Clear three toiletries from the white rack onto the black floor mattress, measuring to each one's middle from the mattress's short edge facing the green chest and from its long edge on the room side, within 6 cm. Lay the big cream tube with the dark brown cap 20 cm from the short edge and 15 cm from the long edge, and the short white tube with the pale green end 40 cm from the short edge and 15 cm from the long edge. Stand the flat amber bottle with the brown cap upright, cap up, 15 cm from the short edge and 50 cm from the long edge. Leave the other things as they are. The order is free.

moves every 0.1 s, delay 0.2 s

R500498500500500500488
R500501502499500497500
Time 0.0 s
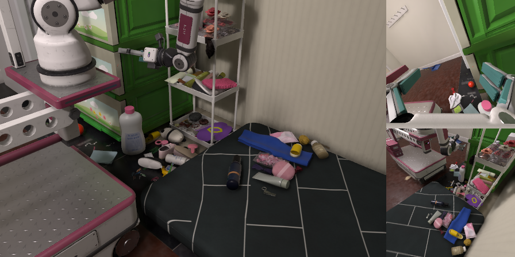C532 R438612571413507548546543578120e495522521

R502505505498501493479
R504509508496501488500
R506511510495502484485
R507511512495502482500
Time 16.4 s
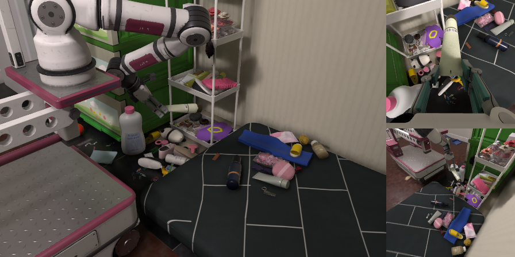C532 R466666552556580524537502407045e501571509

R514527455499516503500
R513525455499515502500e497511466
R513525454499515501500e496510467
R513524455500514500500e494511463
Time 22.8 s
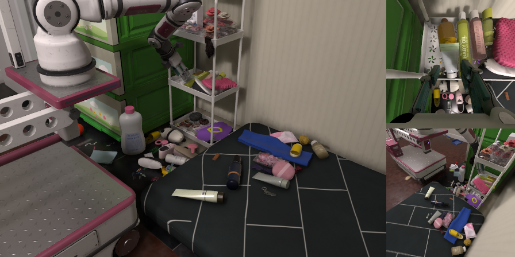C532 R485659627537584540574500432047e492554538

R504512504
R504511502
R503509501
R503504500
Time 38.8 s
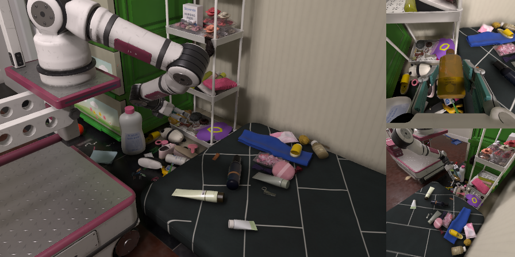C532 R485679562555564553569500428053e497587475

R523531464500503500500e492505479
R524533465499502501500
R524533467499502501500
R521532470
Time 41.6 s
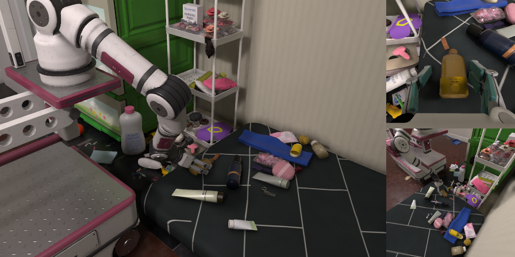C532 R505717532559565547562500422082e484603457

R501499501489499513500
R502498501489500514500
R502498501489500515500
R501499501488500515500
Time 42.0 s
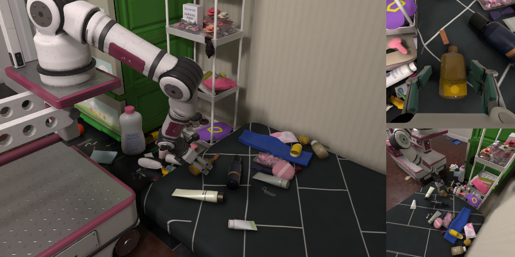C532 R506717532547580538563500422082e492594465

R501499501487500515500
R501499501488499515500
R501498501488499515500
R501498501488500515500
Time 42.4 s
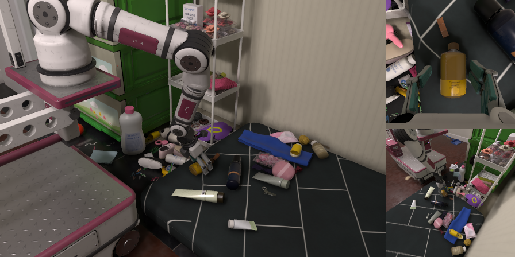C532 R506718532527594522563500422082e500580483

R501499501487500515500
R501499500487500515500
R502498501488500514500
R502497502488499514500e463513574
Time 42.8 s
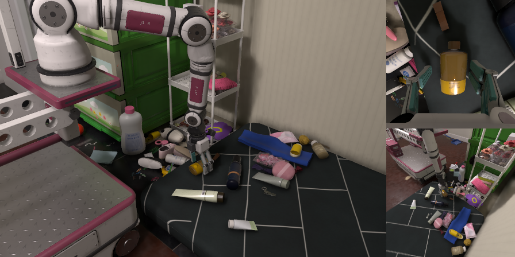C532 R507718533506600505563501423082e500570513

R502498501488499514500
R502498500487500514500
R501499499487500514500
R500499499488499514500
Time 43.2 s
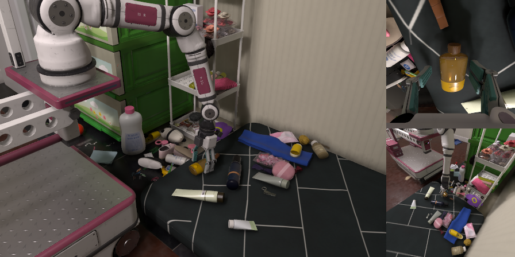C532 R508718533485598488563501423082e487574543

R500499499489500513500
R500498499491500510500
R500498499494500507500
R500498499497500504500
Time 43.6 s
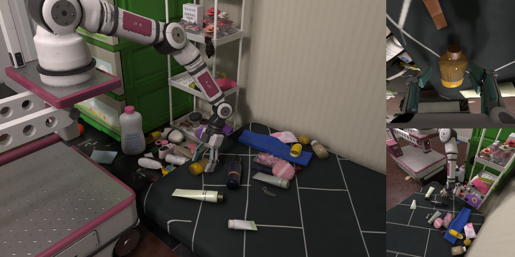C532 R509718533466590472563500423082e479590545

hold
hold
R500498500500500500460
R500498501500500500460
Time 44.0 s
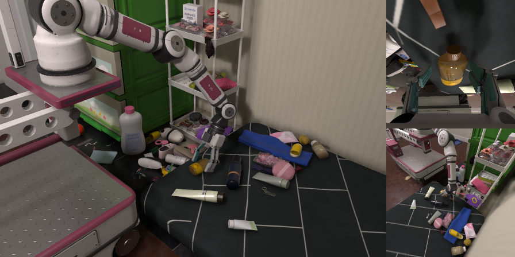C532 R509718533461587468564500423082e478596542

R500499500500500500460
R500499500501500500475
R499499500501500500500
hold
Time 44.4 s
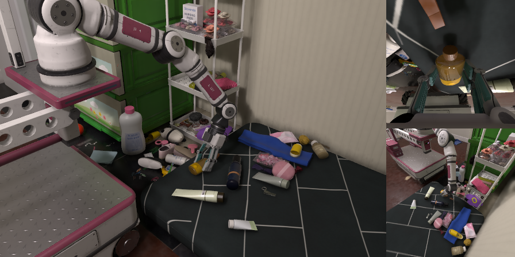C532 R509718533461586468564499423053e478596542

hold
hold
R501488502504500496500
R503477504507500492500
R508470507509501488500
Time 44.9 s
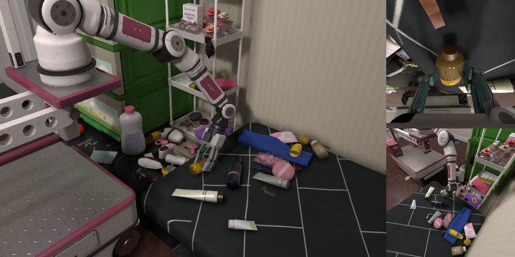C532 R509718533462587468564500423053e478596542

R511473508509503486500
R514478510510505485500
R516484511510505485500
R518486512510505485500
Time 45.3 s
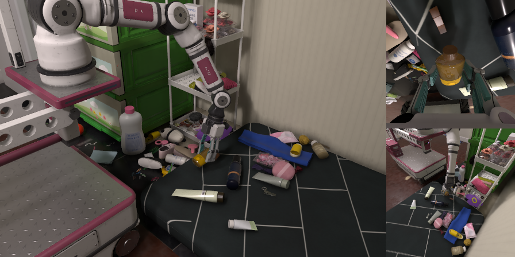C532 R513707536479596482561499421053e482574550

R518486512510505485500
R518486511510506485500
R517487511510506484500
R518488511509506484500
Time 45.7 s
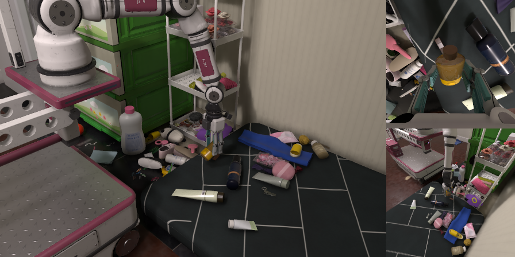C532 R520702541501600498554498416053e488559545

R519488511509506484500e526497436
R519490512509506484500e520508438
R520492512509506483500e514518445
R520495512509506483500e508526458
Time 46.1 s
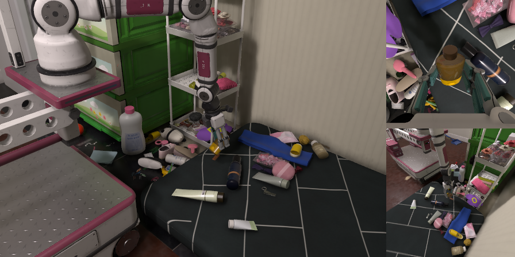C532 R528697546525596509546497411053e499553523

R520497512509506483500e503529471
R519501512508506483500
R519503512507507482500
R518507512506507482500
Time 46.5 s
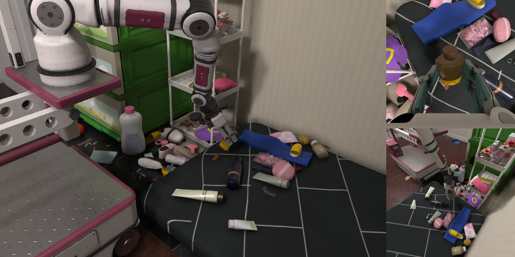C532 R536696552549586517537498407053e503562505

R518508513506507482500
R518509513506507482500
R517509512506507483500
R514510510505506485500
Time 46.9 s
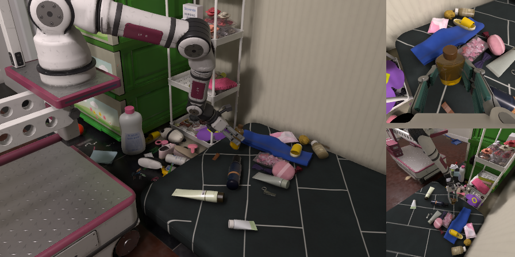C532 R545699557571568517526498403053e501577504

R510511508504504488500
R506512505502502492500
R502513503501501496500
R499512501
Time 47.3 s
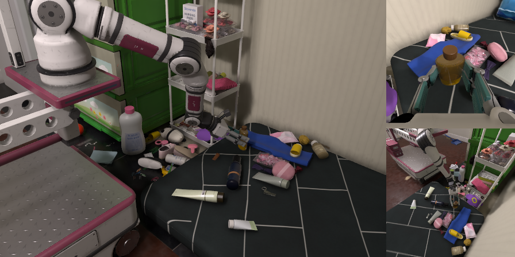C532 R551704561584552515517500401053e494593509

R499510500500500500529
R499505501
R499501501
hold
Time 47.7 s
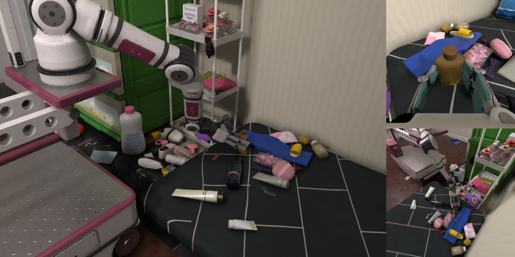C532 R552709561585550514516500401060e490600511

hold
hold
hold
hold
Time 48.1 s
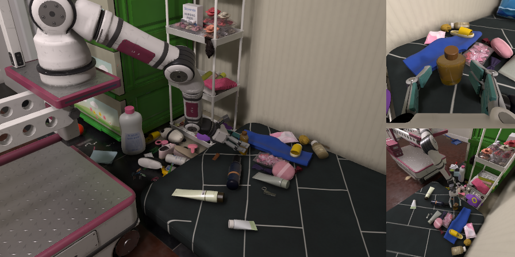C532 R552710561585550514516500401082e489601512

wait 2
R491489498
R481479497
R474472497500499500500
R470469497500498500494e515472493
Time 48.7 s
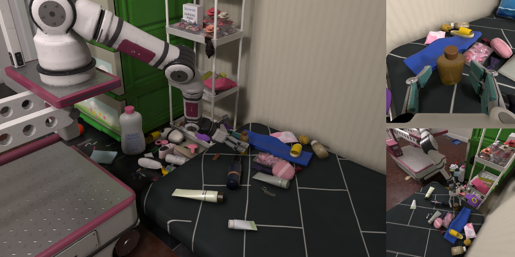C532 R550708561585550514516500401082e490599511

R466466499499494501500
R463466501498491503487
R461466502498489504500
R458466504498486505492
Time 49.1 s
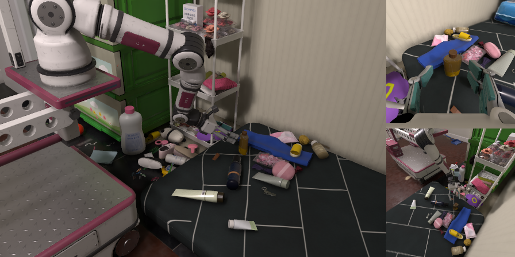C532 R537696560584551518521499402076e497587507

R458466505497485505500
R458466507497485505492
R459467513498485504500e504466507
R460468518498486504500e502467512
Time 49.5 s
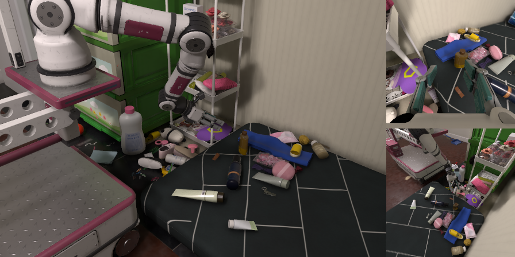C532 R520681561575558531540498408060e502571504

R462469525497487504500e499470518
R465471531498487504500e498471521
R470475537498489503500
R473477542499490503497
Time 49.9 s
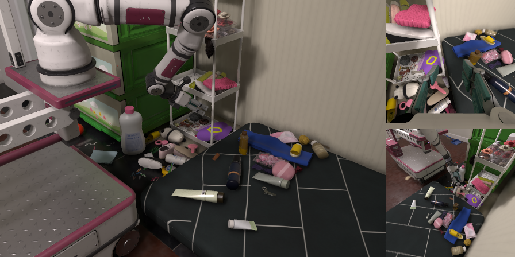C532 R502668569564564543558498419052e503557509

R476480545499491503500
R479481547499492502500
R483483548499493502500
R487485549499494502500e486484531
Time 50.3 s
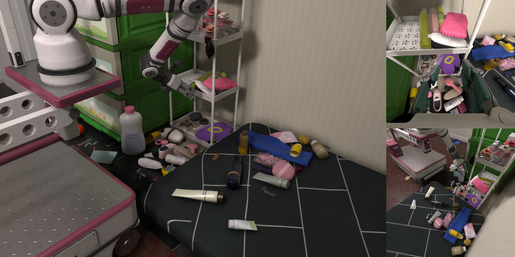C532 R491659586553567551570499428049e500548520

R497489548500495501500
R506494544500496501500
R511497536
R510499523
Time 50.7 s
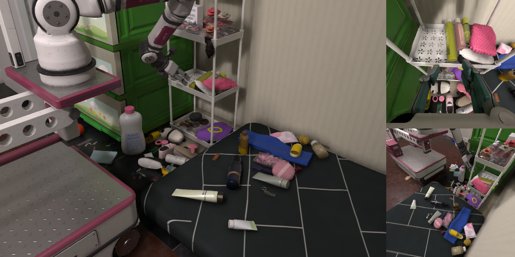C532 R485653607547569554576499435049e494542533

R506500510
R502499503
hold
hold
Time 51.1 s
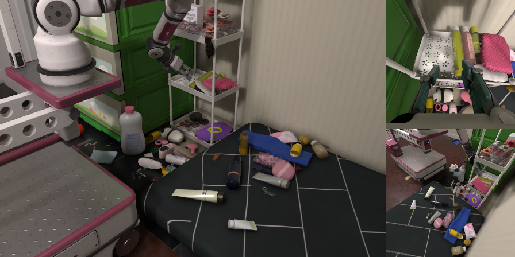C532 R489654618546570555577500436049e492542538

hold
hold
R501498498
hold
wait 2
